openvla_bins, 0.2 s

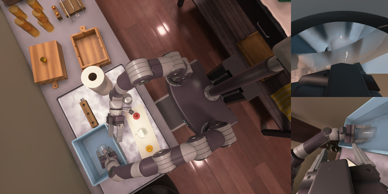R -162 212 877, -6 99 10, -63 -11 77, 82. L -256 332 1019, -49 -24 84, -86 25 -44, 61. Base. Camera 1123, 1 -16 -99

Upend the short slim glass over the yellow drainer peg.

128 128 128 128 128 128 222 128 128 128 128 128 128 138 128 128 128
